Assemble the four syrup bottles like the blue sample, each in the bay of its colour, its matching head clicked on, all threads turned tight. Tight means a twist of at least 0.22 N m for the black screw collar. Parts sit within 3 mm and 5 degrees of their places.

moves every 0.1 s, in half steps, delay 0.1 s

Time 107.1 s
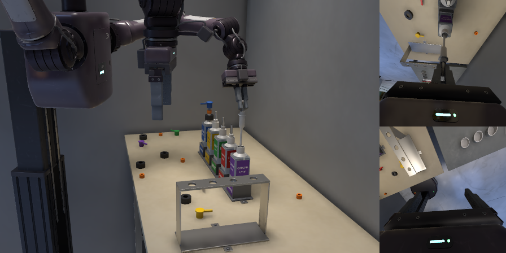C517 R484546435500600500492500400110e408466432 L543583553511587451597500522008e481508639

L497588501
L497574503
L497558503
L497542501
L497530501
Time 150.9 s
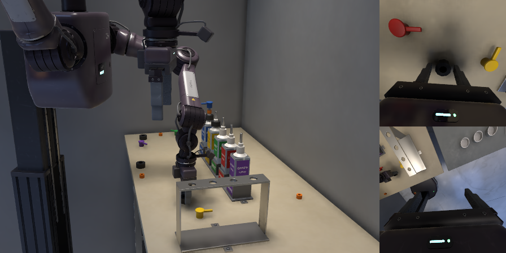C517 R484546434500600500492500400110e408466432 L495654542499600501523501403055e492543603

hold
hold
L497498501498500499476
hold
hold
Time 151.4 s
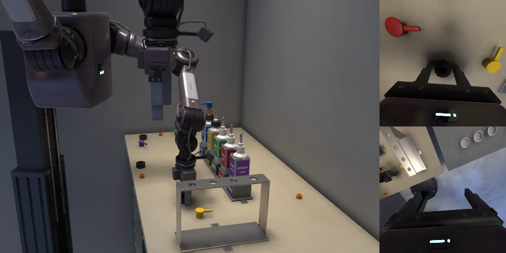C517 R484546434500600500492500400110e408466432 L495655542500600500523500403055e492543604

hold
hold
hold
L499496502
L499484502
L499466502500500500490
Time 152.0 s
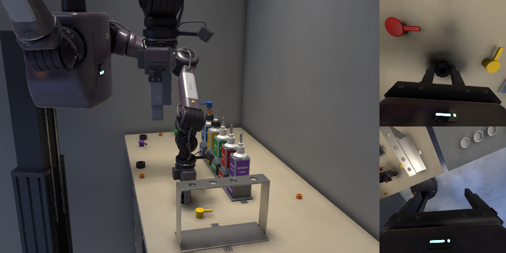C517 R484546434500600500492500400110e408466432 L495653542500600500523500403037e492542604

L503440505
L508418507
L520408509
L534406513e507440517
L546410515
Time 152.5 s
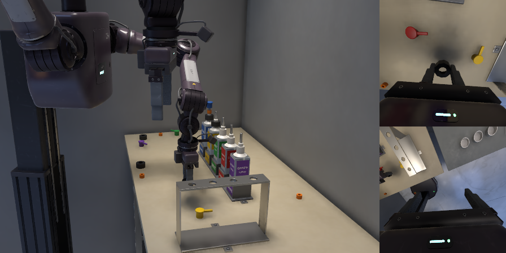C517 R484546435500600500492500400110e408466432 L500632544500600500523500403037e494530610

L554416515
L557420518
L560422521e499432504
L565424521e498428493
L565426521e495432488
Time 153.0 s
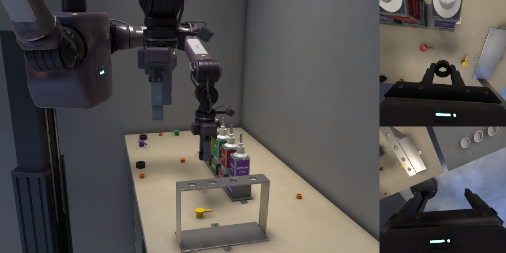C517 R485546435500600500492500400110e408466432 L515612548500600500523500403037e493513613

L567428521e494442486
L570428523e495456484
L569436522e496464480
L567442521e495460471
L555462518
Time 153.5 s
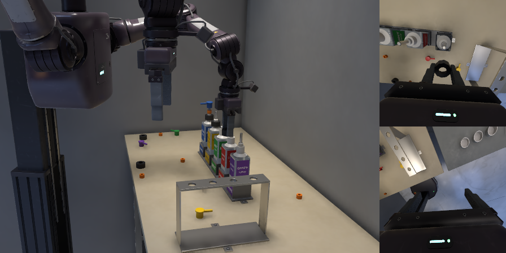C517 R484546435500600500492500400110e408466432 L535593553499600500523500403037e492499609

L541484515
L522506509
L508518507501500498500
L501514504
hold
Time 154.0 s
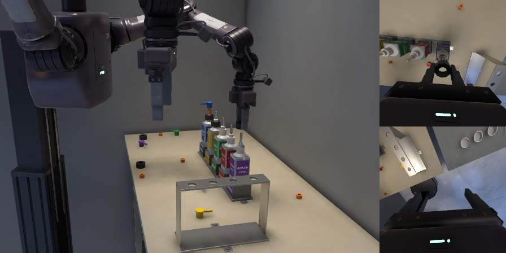C517 R485546434500600500492500400110e408466432 L543592555500600500523500403037e492500606

hold
hold
hold
L496510501
L496520501
L495524503
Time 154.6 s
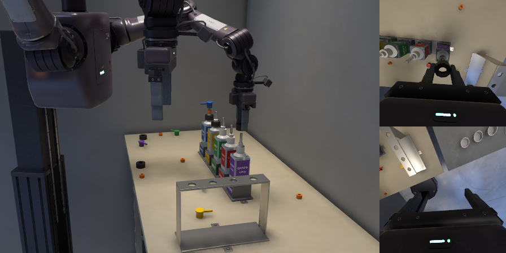C517 R484546434500600500492500400110e408466432 L543595555500600500523500403037e493501606

L497524503
L497530503
L497532501
L497530501
L497526503
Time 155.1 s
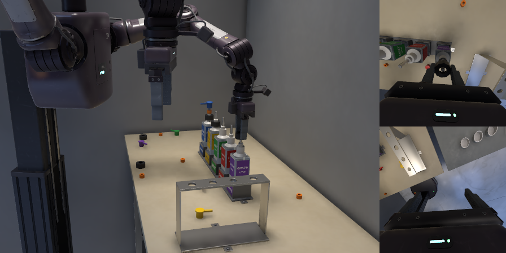C517 R484546435500600500492500400110e408466432 L542602555500600500523500403037e494506605

L497520503
L497514503
L497506501
hold
hold
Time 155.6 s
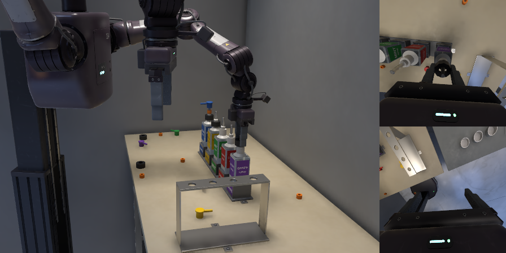C517 R484546434500600500492500400110e408466432 L542607555500600500523500403037e494508605

hold
L499500504
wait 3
L499498504
L501498504
L501500504
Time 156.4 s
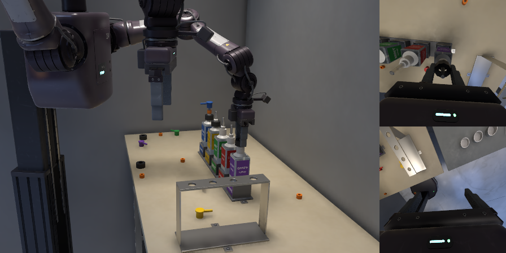C517 R484546434500600500492500400110e408466432 L543607555500600500523500403037e494508605

L499504502
L497504501
L497502501500492500500
L495502503500454500500
L495502503500414500500
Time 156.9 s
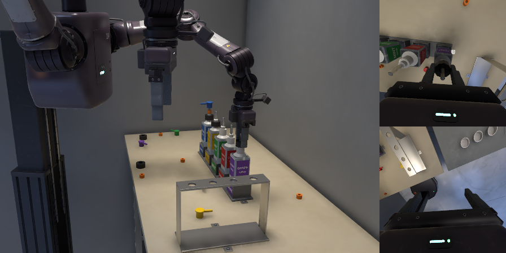C517 R484546434500600500492500400110e408466432 L543608555500600500537500407037e494510605

L497504503500396500500e503528503
L499502502500392500500
L499502502500392500500e503522499
L497502501500394500500e501508496
L497504503500392500500e501500492
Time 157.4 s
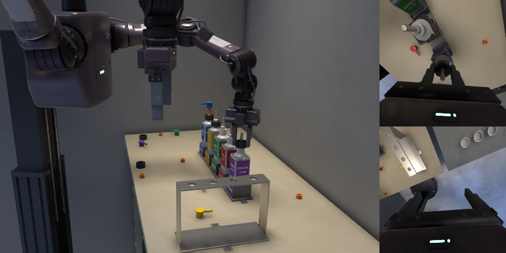C517 R484546435500600500492500400110e408466432 L543608555500600500600500492037e495515606

L499506504500406500500
L499506502500480500500e501498490
L499504502500560500500
L497500501500596500500
L495502503501604498500
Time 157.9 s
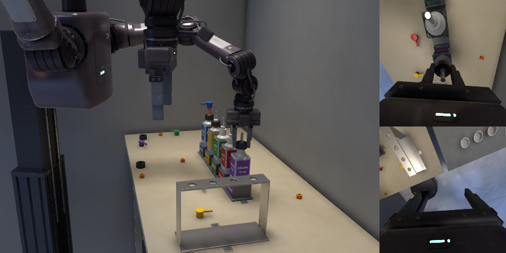C517 R484546435500600500492500400110e408466432 L543609555499600500598501480037e495512605

L495502503501602498500
L499500504500602500500
L499500504500602500500
L497500503500602500500
L497500503500602500500e500492485
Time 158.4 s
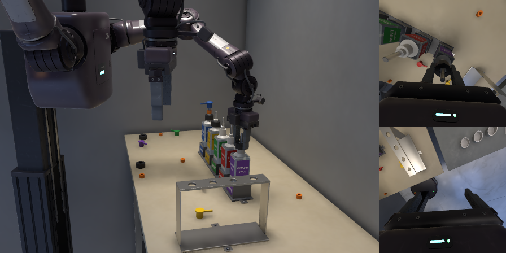C517 R484546435500600500492500400110e408466432 L543609555499600500538500408037e494507603

L499500504500602500500e501500490
L499500504501602498500e502506494
L499500504501602498500e502506494
L499500504500602500500e501506496
L499500504501602498500e501504496
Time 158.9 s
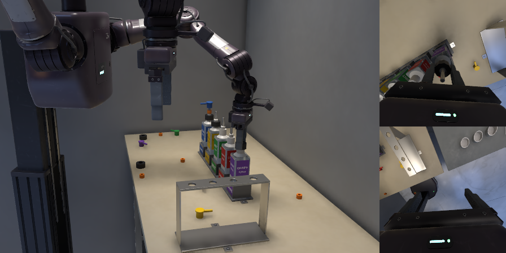C517 R484546434500600500492500400110e408466432 L543610555499600500437500422037e494507602

L499502504501602498500e501500492
L499500504501602498500e501500490
L499500504501602498500e502504494
L501502504500602500500e501506496
L501502504500602500500e501506496
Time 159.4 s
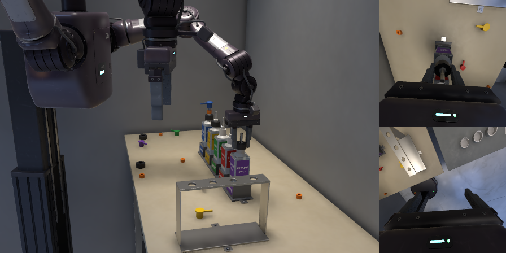C517 R484546434500600500492500400110e408466432 L543610555500600500400500498037e494506602

L499502502501602498500e501500492
L499502502501602498500
L499502502501596498500
L499502502501560498500
hold
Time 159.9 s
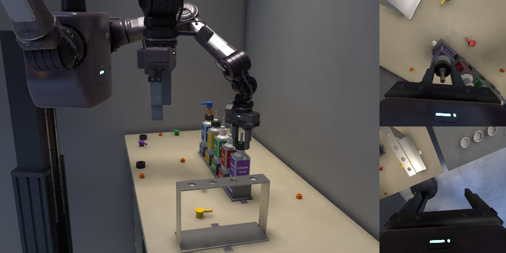C517 R484546434500600500492500400110e408466432 L543610555500600500431500573037e493503600

hold
hold
L499500504498500499510
hold
hold
hold
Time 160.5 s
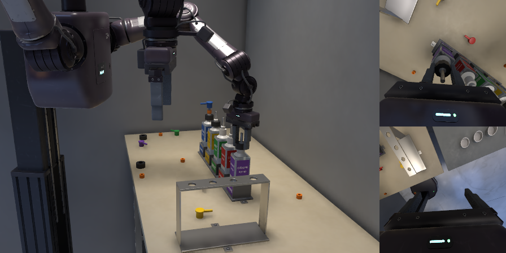C517 R485546435500600500492500400110e408466432 L543610555500600500433500574047e493503600

hold
L497498501
L497498501500474500500
L497498501500432500500
L499498502500402500500
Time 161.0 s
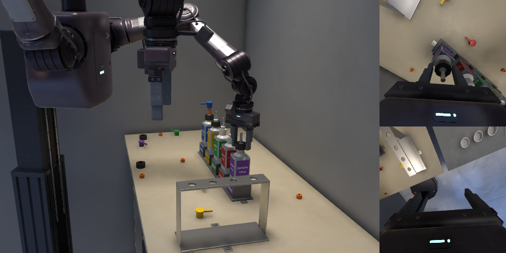C517 R484546434500600500492500400110e408466432 L543610555500600500412500547047e494505602

L499500504500394500500
L497500503500392500500
L497498503500392500500
L496498501500394500500
L497498501500394500500
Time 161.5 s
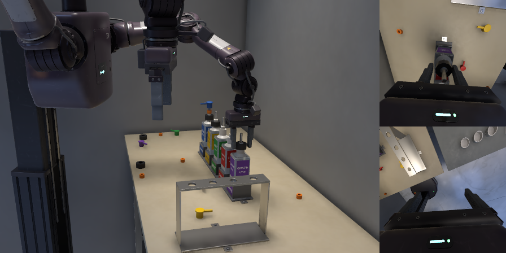C517 R484546435500600500492500400110e408466432 L543610555500600500409500458047e495512605

L497500501500392500500
L497500503500392500500e501514496
L497498503500392500500
L497496501500394500500e501500492
L497500503500392500500e501498492
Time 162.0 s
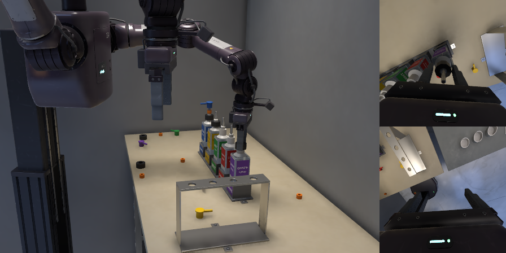C517 R484546435500600500492500400110e408466432 L543610555499600500499500400047e495516606

L497498501501392498500e501502496
L497498501500392500500e501502496
L497500503500392500500e501504492
L497498503500392500500e501502496
L497496501500392500500e501500496
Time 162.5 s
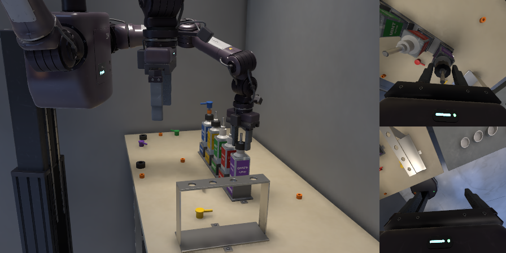C517 R485546435500600500492500400110e408466432 L543610555500600500579500439047e495516606

L499500504500392500500e501504496
L497500503500394500500e501500492
L497498501500394500500
L497498501500392500500e501504492
L497500503500392500500e501496492
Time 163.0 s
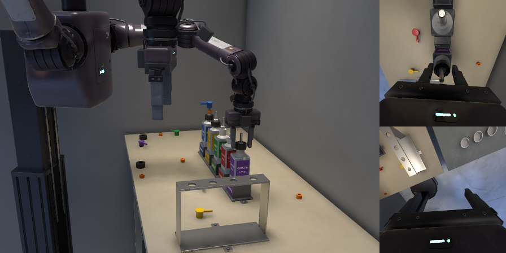C517 R484546435500600500492500400110e408466432 L543610555500600500593500536047e495516606

L497496501500392500500e501498496
L497498501500392500500e502502494
L497500503500392500500e501504496
L497500503500418500500
L499498504500460500500
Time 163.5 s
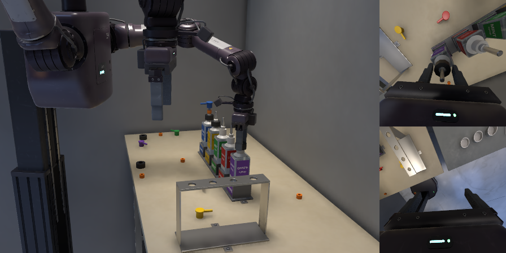C517 R484546435500600500492500400110e408467432 L543610555500600500525500597047e495517606

hold
hold
hold
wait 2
L496498501
hold
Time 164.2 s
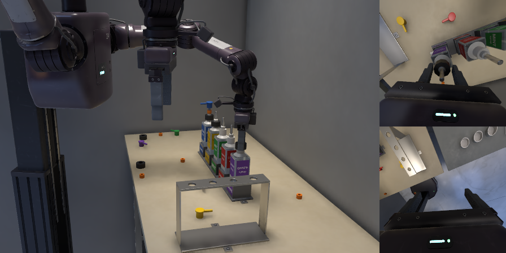C517 R484546435500600500492500400110e408466432 L543610555500600500521500598047e495517607

hold
L497500503
Le501498492
hold
hold
L497498503500500500484
